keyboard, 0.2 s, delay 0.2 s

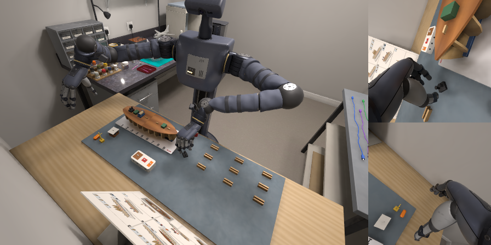R -405 436 595, 0 100 0, -46 0 -89, 96, tips 15 -12 123, 21 106 124, 4 106 125, -13 107 122, -28 104 102. L 41 617 490, 9 94 -34, 89 7 45, 20, tips 15 -23 125, 15 -71 125, 7 -44 74, -10 -40 66, -21 -39 59. Base. Camera 671, 4 67 74, 100 -6 0

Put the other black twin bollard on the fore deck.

L> d1 f8 w1 x11 thumb 0 -4 0 index 0 4 0
